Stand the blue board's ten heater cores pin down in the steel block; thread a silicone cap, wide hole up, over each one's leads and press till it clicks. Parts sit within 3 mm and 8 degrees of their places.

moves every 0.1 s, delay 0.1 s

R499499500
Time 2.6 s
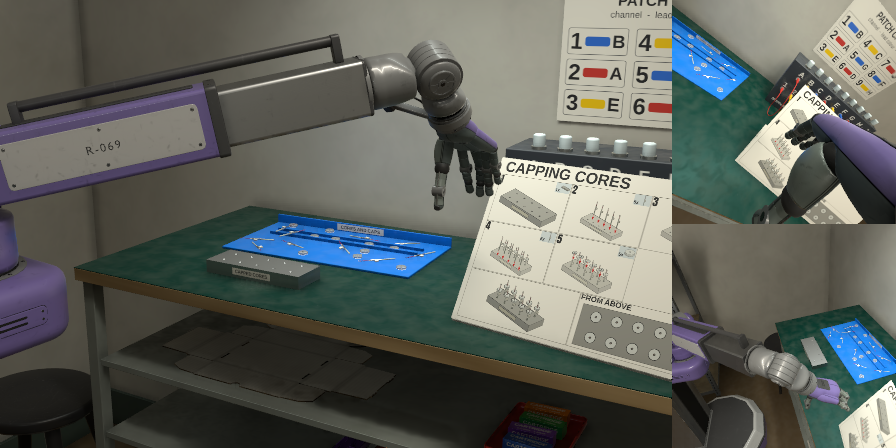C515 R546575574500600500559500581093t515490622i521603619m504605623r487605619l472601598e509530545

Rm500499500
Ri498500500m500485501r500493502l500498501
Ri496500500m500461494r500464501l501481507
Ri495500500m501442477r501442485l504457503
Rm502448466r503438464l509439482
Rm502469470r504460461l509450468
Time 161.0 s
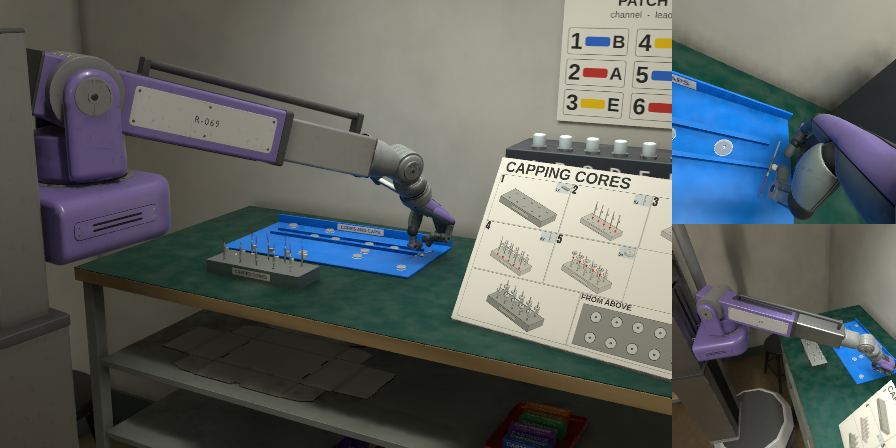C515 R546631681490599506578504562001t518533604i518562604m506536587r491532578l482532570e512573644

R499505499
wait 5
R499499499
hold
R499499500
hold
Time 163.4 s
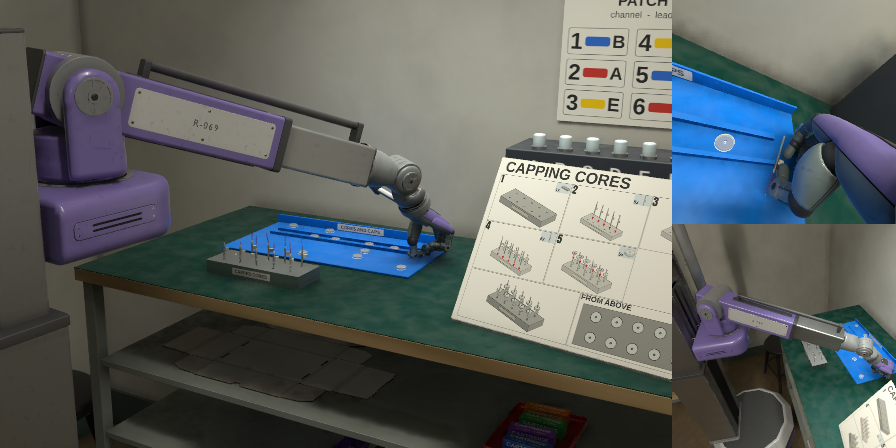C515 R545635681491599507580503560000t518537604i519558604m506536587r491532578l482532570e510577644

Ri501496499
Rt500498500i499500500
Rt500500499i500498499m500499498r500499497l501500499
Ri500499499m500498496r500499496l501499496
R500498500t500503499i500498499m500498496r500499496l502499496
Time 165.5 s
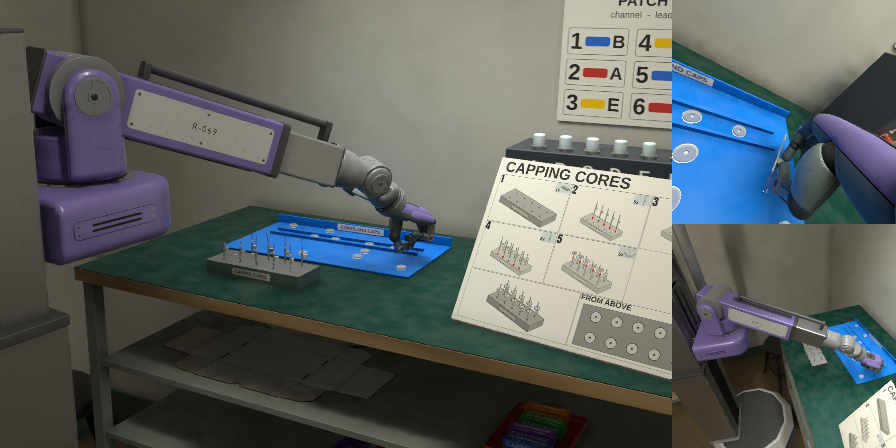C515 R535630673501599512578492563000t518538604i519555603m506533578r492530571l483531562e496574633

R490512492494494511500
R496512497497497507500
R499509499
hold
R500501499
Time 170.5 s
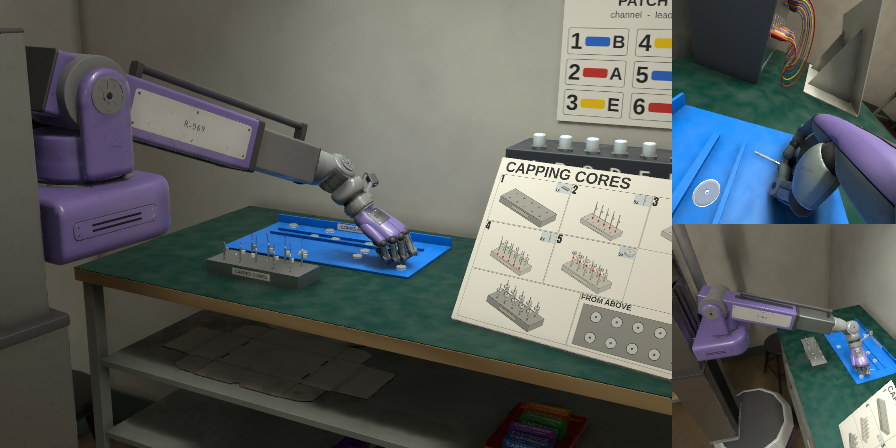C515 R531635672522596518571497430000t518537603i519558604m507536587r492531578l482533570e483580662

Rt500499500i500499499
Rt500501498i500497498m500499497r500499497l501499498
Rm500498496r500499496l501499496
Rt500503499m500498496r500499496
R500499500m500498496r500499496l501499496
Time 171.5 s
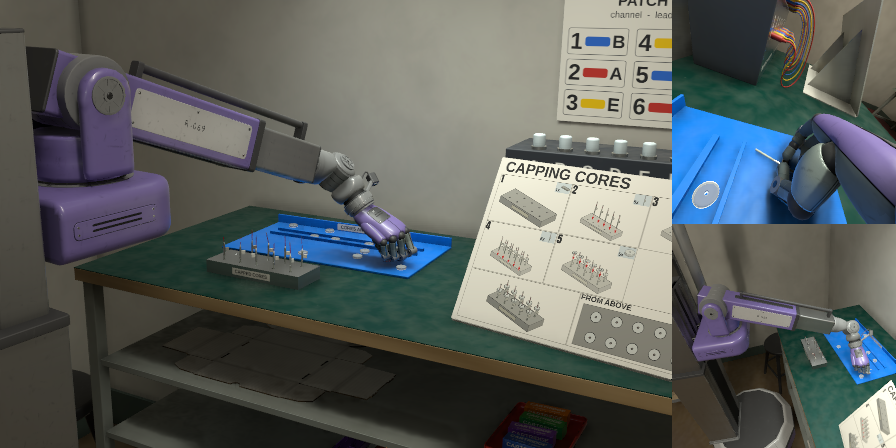C515 R531634672522596518571497430000t518537604i519557603m507533579r492529571l483531562e483579662

R500494499r500500499
R500494499
R500496499
hold
hold
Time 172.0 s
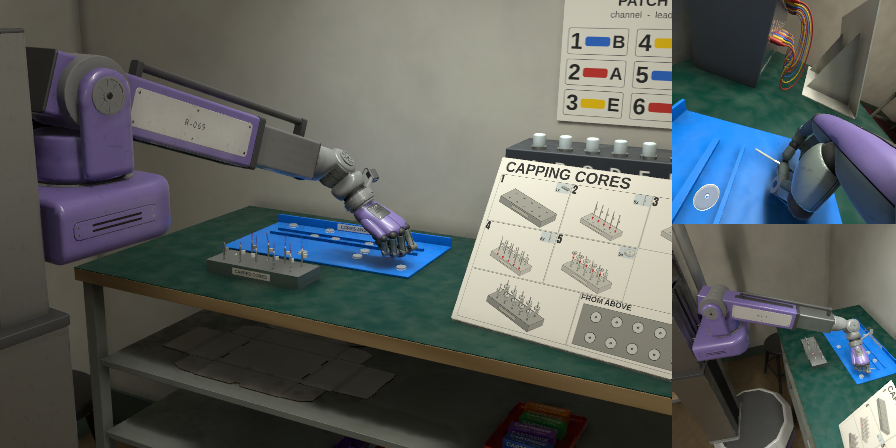C515 R531632672522596517571497430000t518537604i519557603m507533578r492529570l483531562e483578662

R500496500
R500494501500499500500
R497494504499494500500
R492494507498487499500
R482493508496478498500
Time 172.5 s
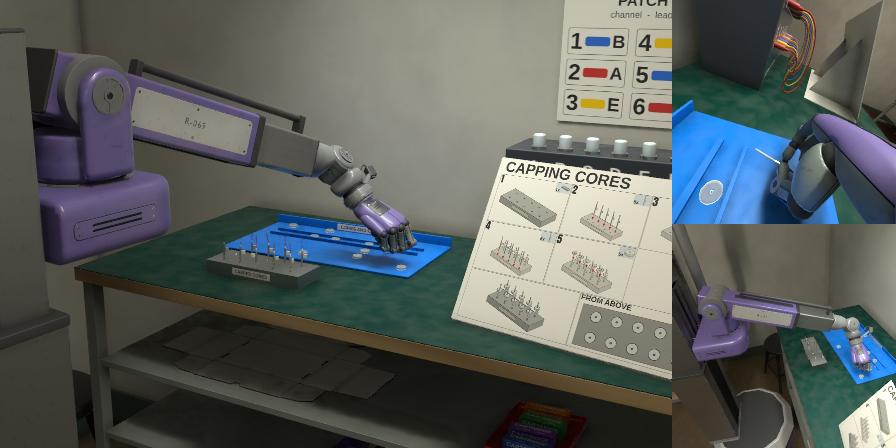C515 R530630674521596518577495437000t518537604i519557603m507533578r492529570l483531562e480576662

R472492507494471498500
R465491505492468497500
R462491504490467497500
R460491504488468496500
R458491503486471496500
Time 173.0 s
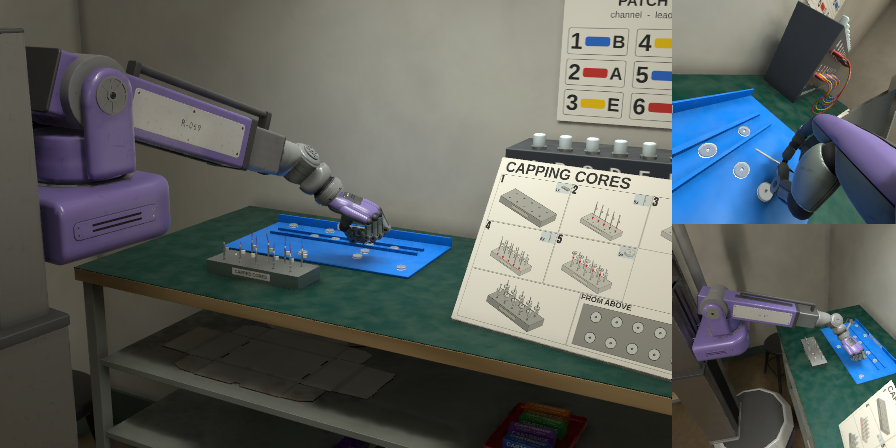C515 R512626678517598511598484490000t518537604i519557603m507533578r492529570l483531562e462573652

R456491502483474495500t500503498
R455491501480477495500r500500498
R453490499477481494500m500500499
R451490498475484494500m500500498r500500497l501500500
R450491496473488493500
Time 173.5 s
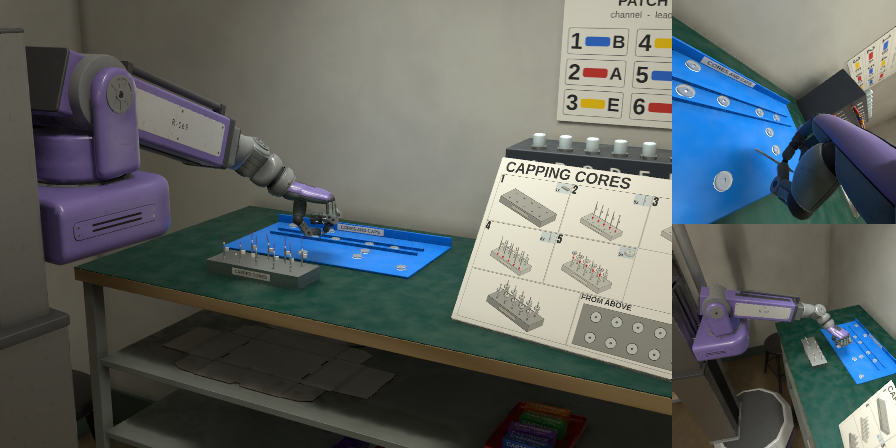C515 R487621677528594482591481537000t518537604i519557604m507533577r492529570l483531562e439569651

R448491494470491492500
R449491492468495492500
R449491489467498491500
R452492487467501491500
R455493486468503491500
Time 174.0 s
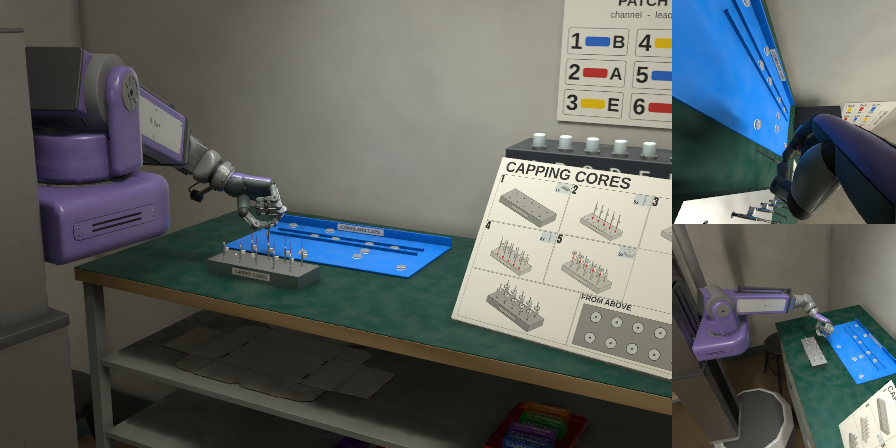C515 R461615671544564438584494554000t518537604i519557604m507533576r492529569l483531561e413572662

R466496485475505493500
R478500486483505495500
R489506489490503498500
R496509494
R500506498t499502498
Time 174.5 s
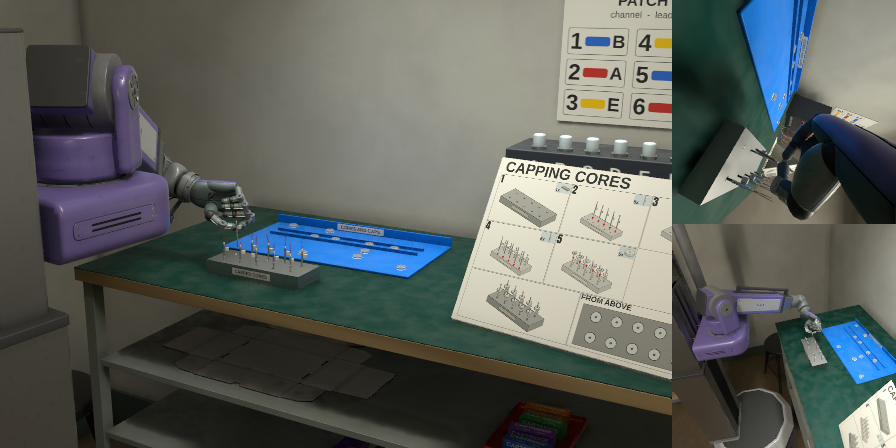C515 R449616665545541421586502551000t518537604i519557604m507533576r492529569l483531561e403580666

Rm500500501r499500499l500500501
hold
Rr499500500l500500502
Rm500500501
hold
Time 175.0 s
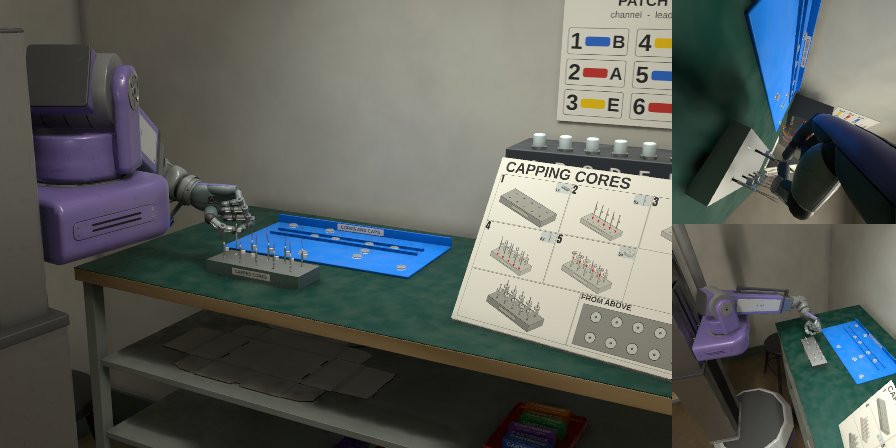C515 R449616665545541421587502550000t518538603i519557604m507533578r491529570l483531562e403581667

R501500499
hold
R501500499
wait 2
R500501500497500500500
R499503501494500499500
R499505501495500499500
R500505500
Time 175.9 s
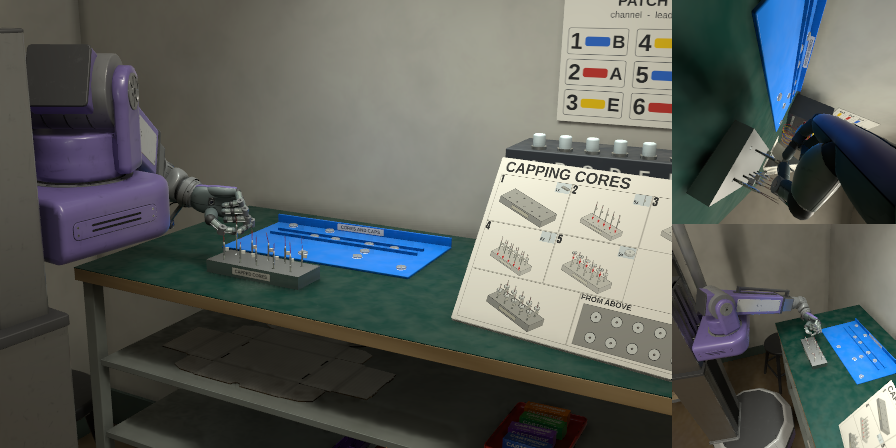C515 R449617665545536419587504550000t518538603i519557604m507533578r491529570l483531562e403584669

R501504499
R501503499
R500503500
R499504501
R499506501
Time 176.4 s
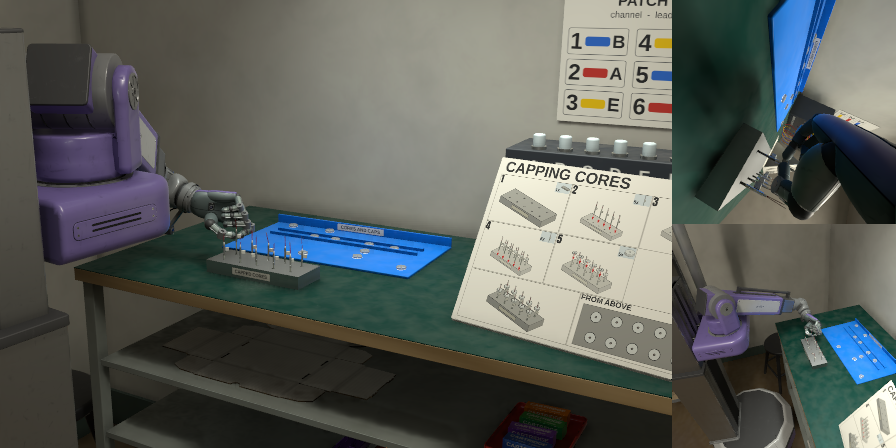C515 R449620666545536418587504550000t517538603i519557604m507533578r491529570l483531562e403586669

R500508500
R501509499
R501507499
hold
R500501500
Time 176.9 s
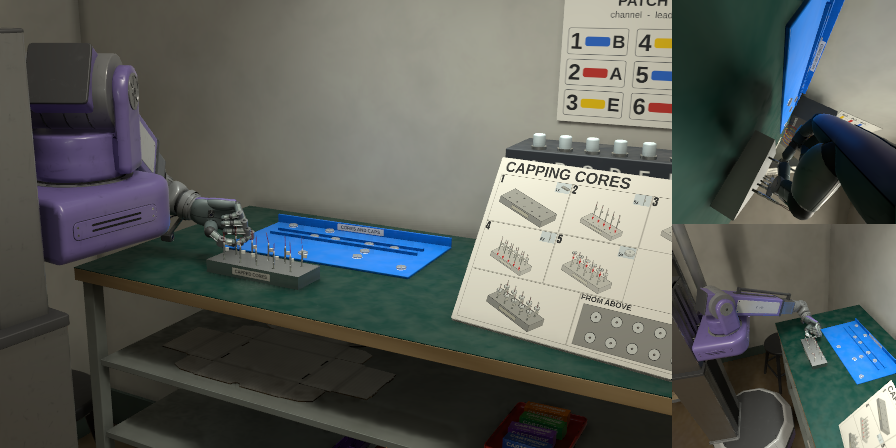C515 R449624666545536418587505550000t517538603i519557604m507533578r491529570l483531562e403589670

hold
hold
Rt500501500i500498499
R500499500i500499500r500500499
R499498503t500499500i500501500r500500499l501500500
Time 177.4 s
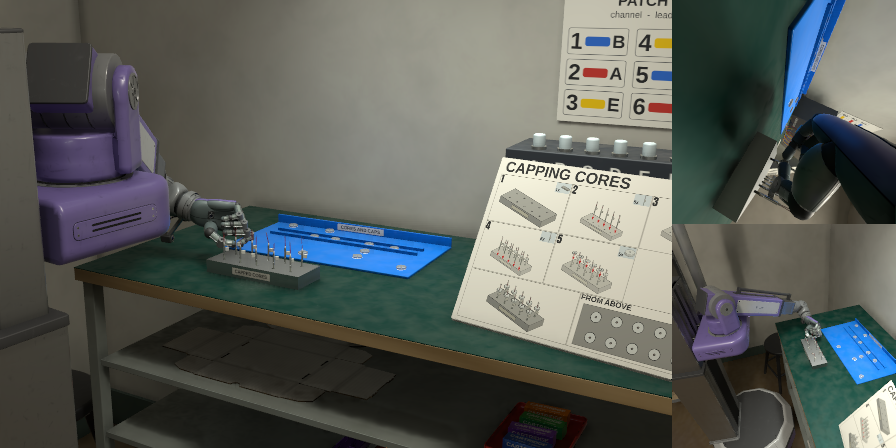C515 R449624666545536418587504550000t517538603i519557604m507533578r491529570l483531562e403589670

R497496506r499500500l500500499
R497495509t500499500i500501500r499500500l499500500
R500494511502502501500t500496500i499504501m500501503r500501503l500500502
R512493512507505500500t501493501i499507501m500501505l500501506
R527492512512509500500t500491500i498510501m500501505r501501504
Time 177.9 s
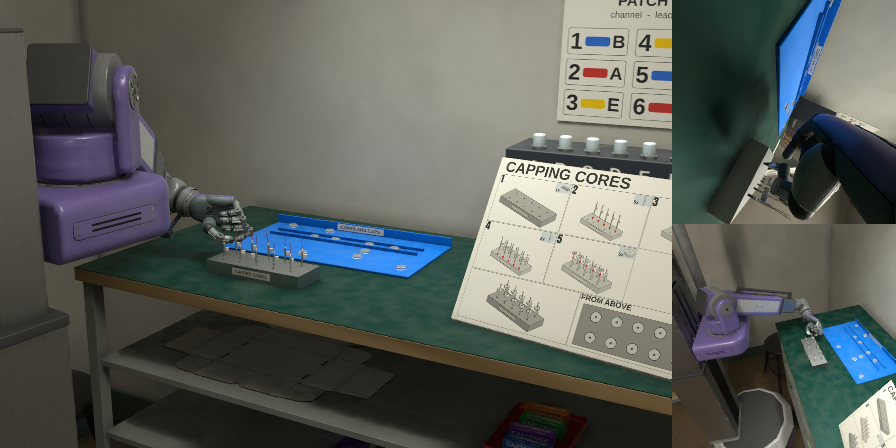C515 R448622671543538418588504548000t517535603i519560605m507534579r491530572l482531563e404587675

R543490514518513500500m499501505r500501503l500501506
R554489516523516500500t500496500r500501503
R559488518525517499500i500501500m500501503r500501503
R561488518525518499500m500501502l500501502
R561488518526518499500m500501502
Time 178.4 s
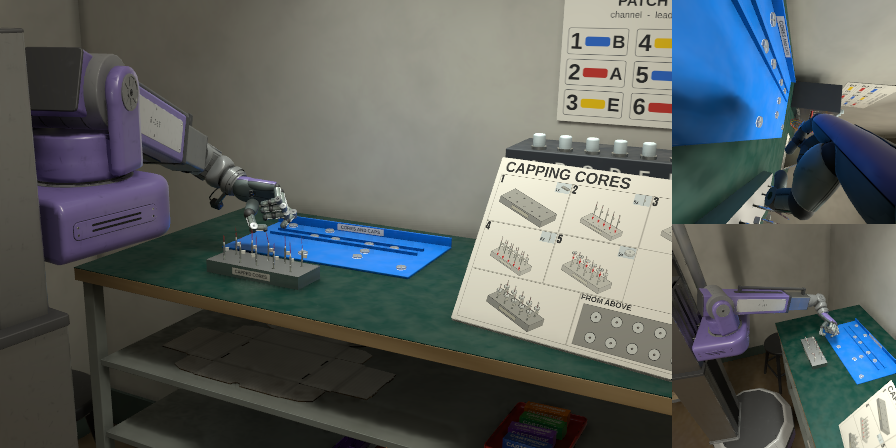C515 R473618680522567429597490521010t517527604i517569605m506535585r492531578l482532569e433574685

R560488518526517499500
R561488519526518499500
R561488519526518499500m500501500
R560488518525518499500
R560488517526518499500
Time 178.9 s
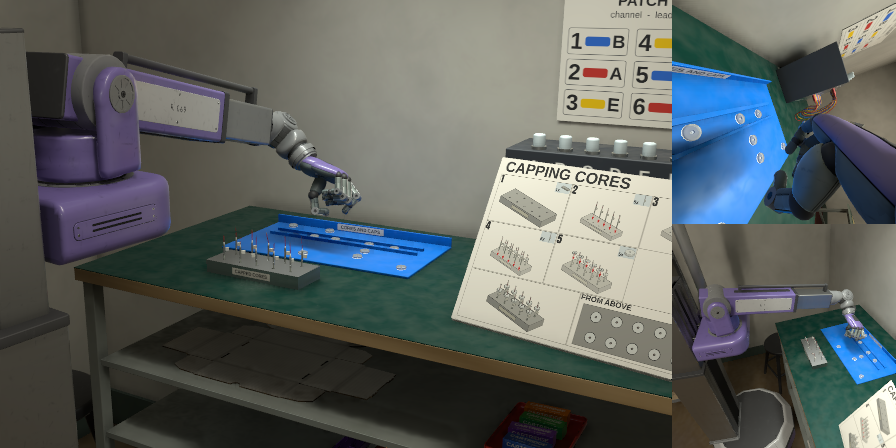C515 R505613691504593462598489481011t517527604i518569605m506536587r492532578l482532570e467562690

R556489517524517499500
R548490515521514499500
R535493511516510499500
R521495506510507499500
R509497502
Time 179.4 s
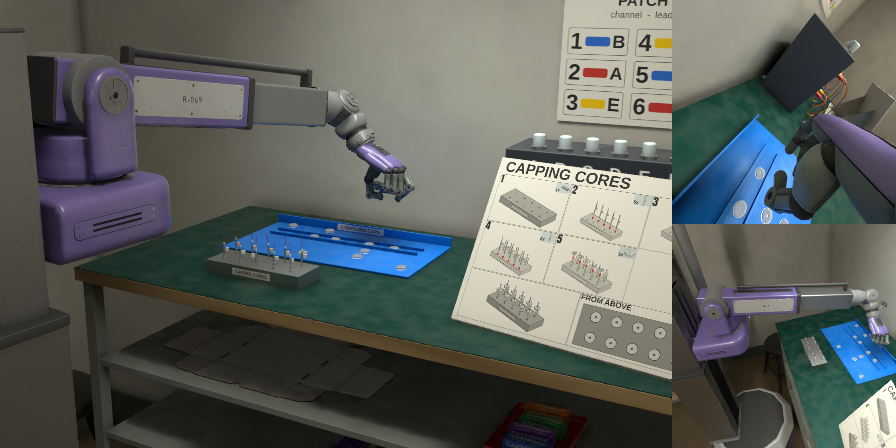C515 R529609700499600498589499454011t517527604i518569605m506536586r492532578l482532570e489555690

hold
hold
hold
R500499499
R500499499501500500500 B499501500
B495508500
